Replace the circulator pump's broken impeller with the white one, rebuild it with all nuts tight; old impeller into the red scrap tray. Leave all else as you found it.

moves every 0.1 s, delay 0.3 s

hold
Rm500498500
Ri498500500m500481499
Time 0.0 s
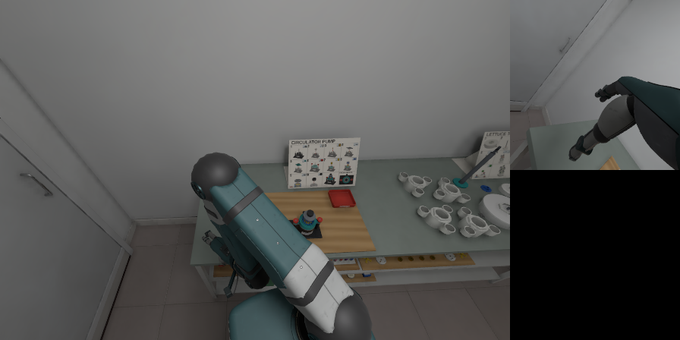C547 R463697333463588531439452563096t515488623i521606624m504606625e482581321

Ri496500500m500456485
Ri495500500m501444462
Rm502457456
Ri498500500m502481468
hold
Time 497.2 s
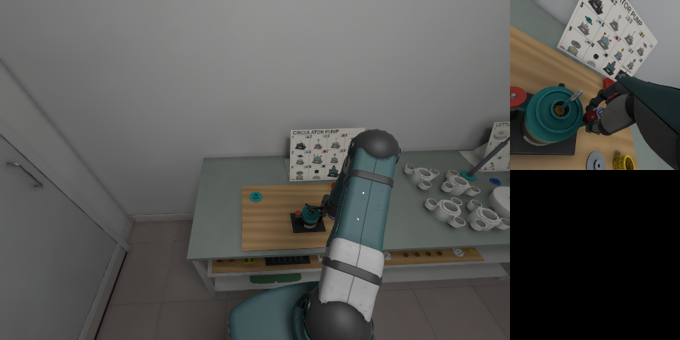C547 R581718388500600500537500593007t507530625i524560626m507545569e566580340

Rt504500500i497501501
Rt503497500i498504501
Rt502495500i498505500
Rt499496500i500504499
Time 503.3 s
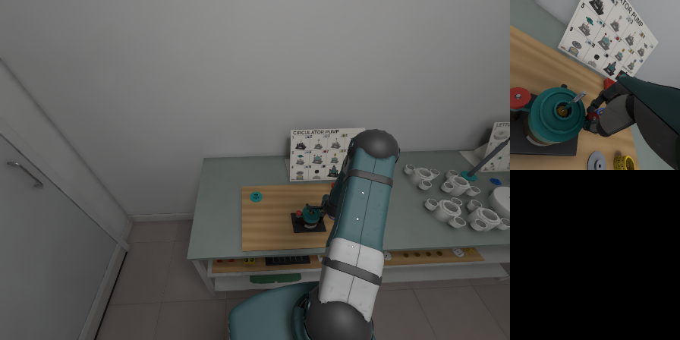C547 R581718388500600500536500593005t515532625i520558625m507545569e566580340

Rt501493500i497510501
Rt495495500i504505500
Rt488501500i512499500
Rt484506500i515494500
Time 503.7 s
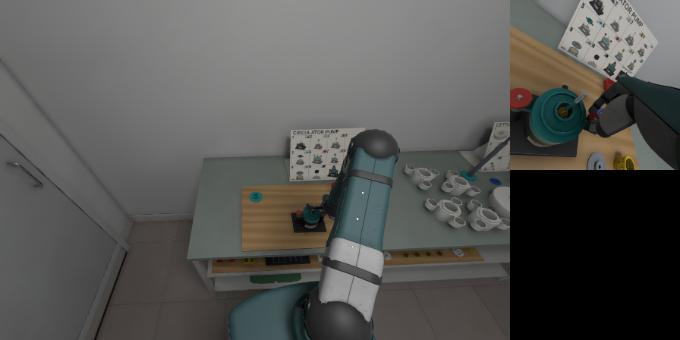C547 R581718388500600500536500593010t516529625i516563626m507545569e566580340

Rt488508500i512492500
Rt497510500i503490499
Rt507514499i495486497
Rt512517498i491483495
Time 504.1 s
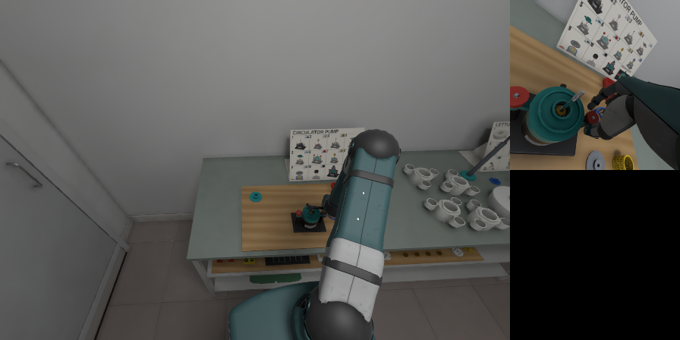C547 R581718388500600500537500593014t505526625i526566626m507545569e566580340

Rt515512499i494489496
Rt514511498i495491496
Rt514512497i495491495
Rt513513496i494491495
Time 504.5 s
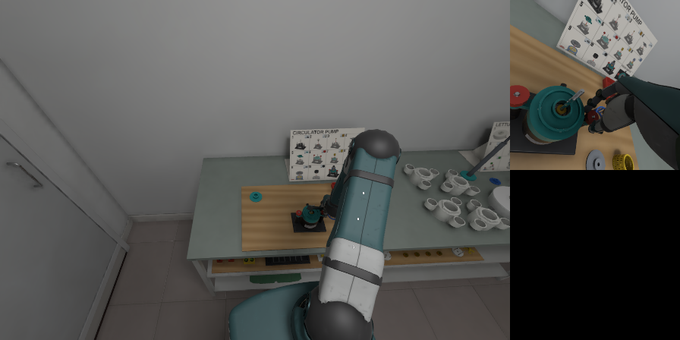C547 R581718388500600500537500593002t502533625i527555625m507545569e566580340

Rt513514495i494490495
Rt514515495i494490495
Rt511516495
Rt507515495i497490496
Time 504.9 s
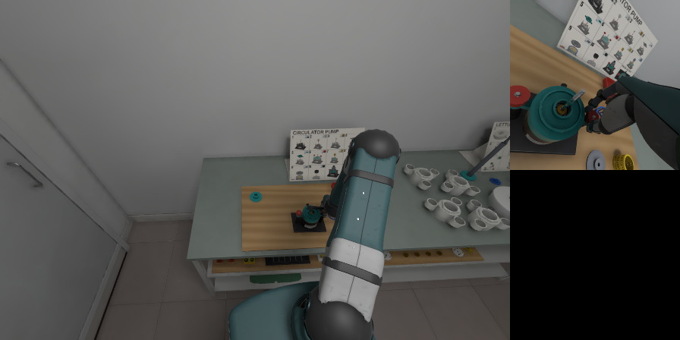C547 R581718388500600500537500593004t505532625i525556625m507545569e566580340

hold
R504499500t503495500i496508502
Rt503492500i496510501
R504499499t503492500i496511501
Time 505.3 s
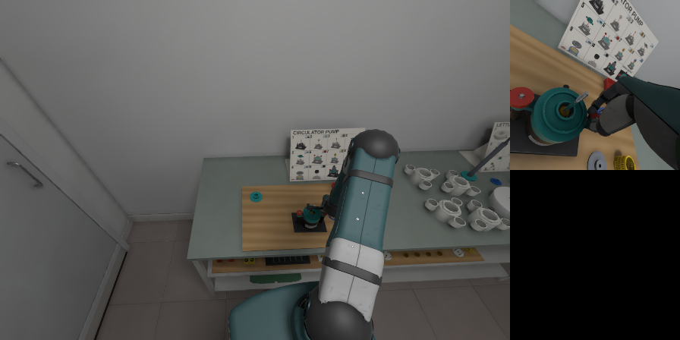C547 R581718388500600500537500593003t514533624i519557624m507545569e566580340

Rt498494500i502506500
Rt490499500i509501500
Rt484504500i514496500
Rt485507500i514493500
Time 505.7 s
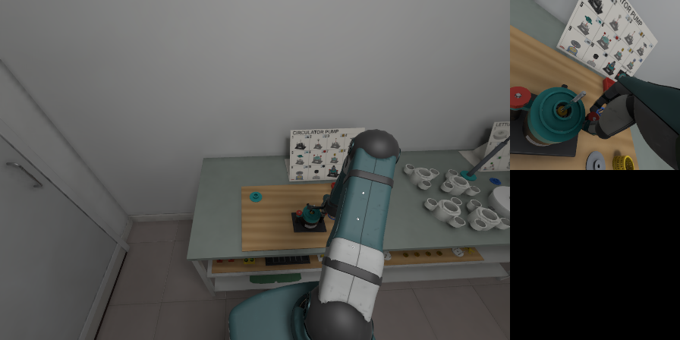C547 R581718388500600500537500593013t516527624i515566626m507545569e566580340

Rt493509500i507491499
Rt504513500i498488498
Rt512516499i492484496
Rt516513499
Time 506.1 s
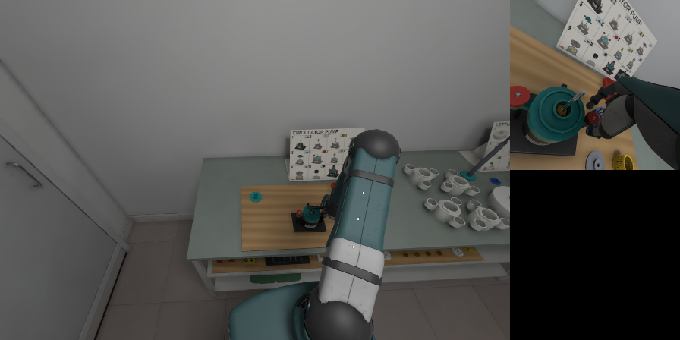C547 R582718388500600500537500593012t502528625i528565626m507545569e566580340

Ri495492497
Rt513511498
Rt512512497i495492496
Rt514513496i495492496
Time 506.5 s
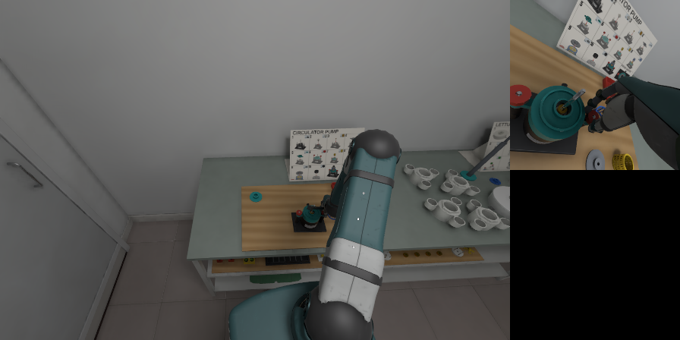C547 R582718388500600500537500593001t503534625i527554625m507545569e566580340

Rt513514495i495492496
Rt508514494i495492496
Rt506513494
Ri497492497
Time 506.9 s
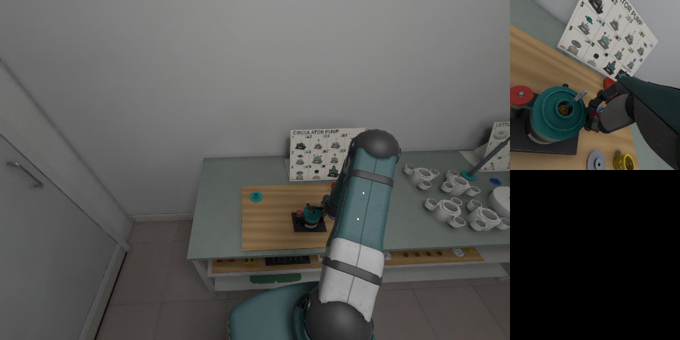C547 R581718388500600500537500593002t512533626i523554625m507545569e566580340

Rt504495500i496510502
Rt504492501i496512502
Rt506491501i497513502
Rt502493501i499508501
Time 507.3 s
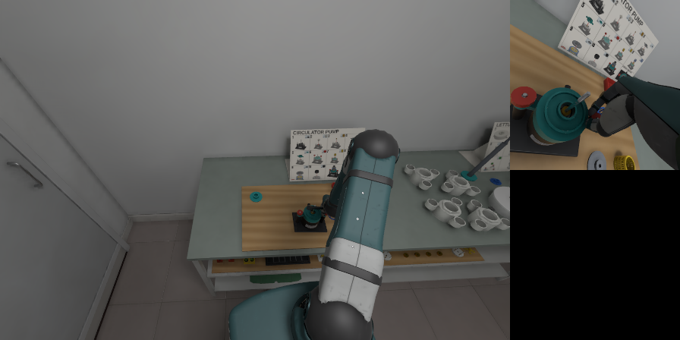C547 R581718388500600500536500593000t513534624i518554624m507545569e566580340

Rt494496500i506503500
Rt487501500i512498500
Rt485506500i515494500
Rt490508500i511492499
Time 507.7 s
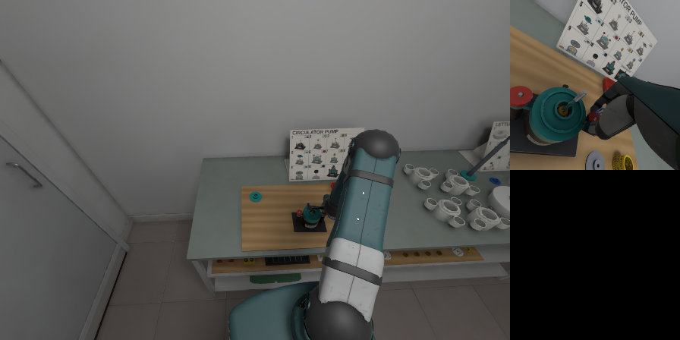C547 R581718388500600500537500593014t515527624i515567626m507545569e566580340

Rt500511500i502489498
Rt509515499i494485496
Rt513518498i491483495
Rt514513499i493489497
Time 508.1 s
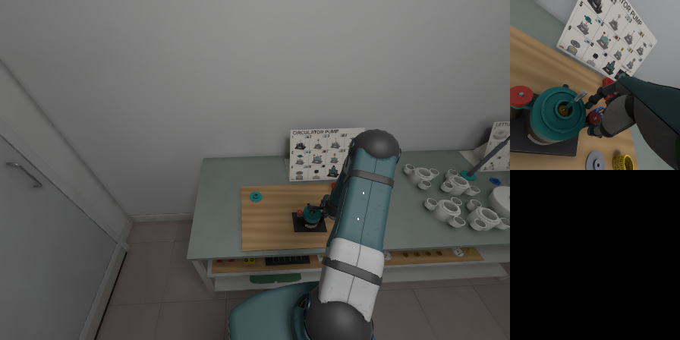C547 R582718388500600500537500593010t500530625i530563626m507545569e566580340

Rt513512498
Rt513512497i496494497
Rt511513496i496493496
Rt508513495i496494496
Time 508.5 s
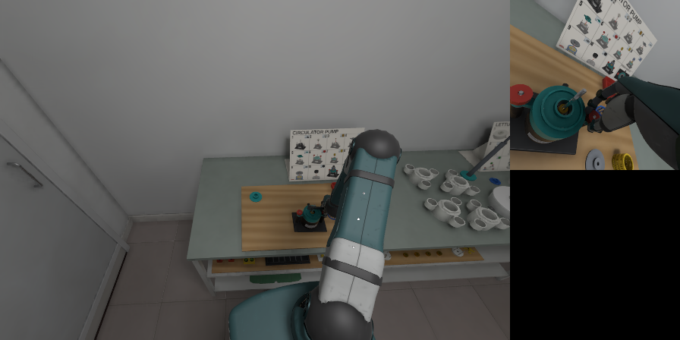C547 R582718388500600500537500593001t504533626i525553624m507545569e566580340

Rt506513494i496494496
Rt506512494i496494497
Rt507512495
hold
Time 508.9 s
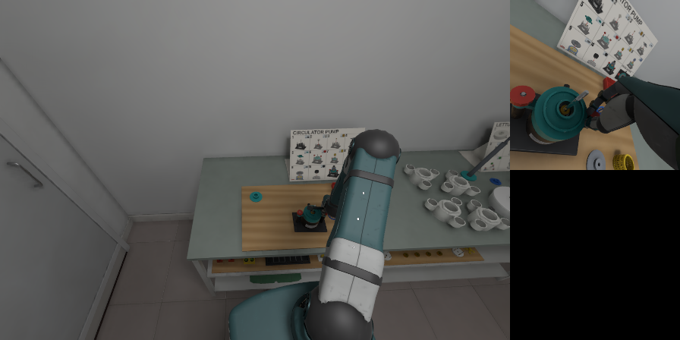C547 R581718388500600500537500593000t514535625i522553624m507545569e566580340

Rt506493501i497512503
Rt506490501i497515503
Rt506490501
Rt500493501i503509501
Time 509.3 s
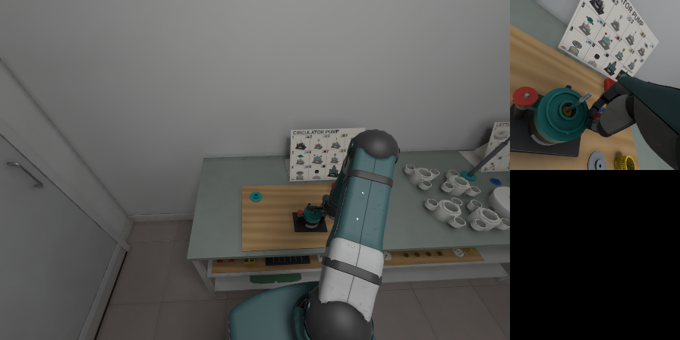C547 R581718388500600500536500593000t511535623i518553623m507545569e566580340

Rt491498501i510501500
Rt486503501i515495500
Rt486507500i512493500
Rt495510499i504491499
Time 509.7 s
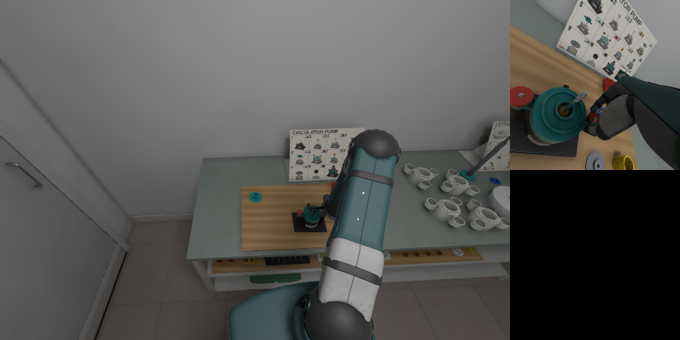C547 R581718388500600500537500593015t514527624i516568626m507545569e566580340

Rt506514499i496487497
Rt513517498i492483495
Rt515513499i493487496
hold
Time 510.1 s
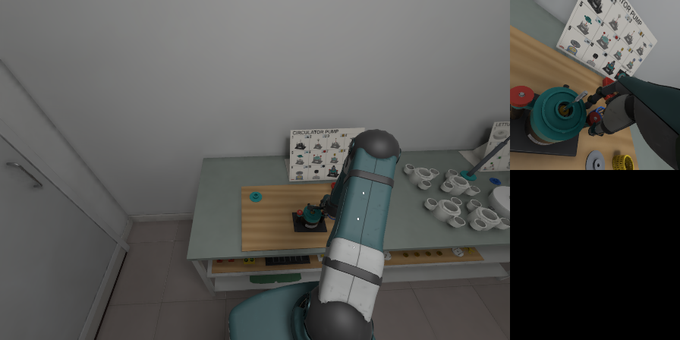C547 R582718388500600500537500593008t499531625i531562626m507545569e566580340

Rt512512497
Rt512513496i496493496
Rt509513495i496493496
Rt508513494i496493496
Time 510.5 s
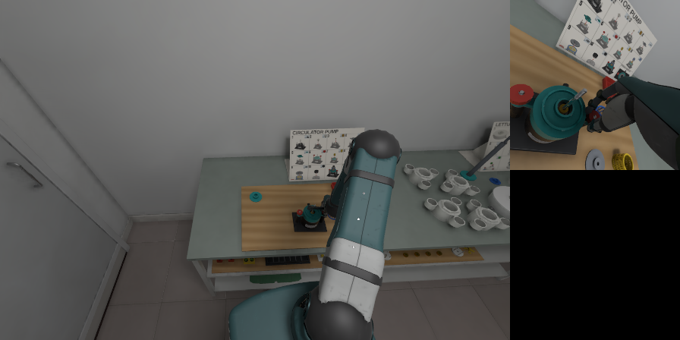C547 R582718388500600500537500593001t505533626i525553624m507545569e566580340

Ri496494497
Rt506512495
Ri497494498
Rt504494501i496511503
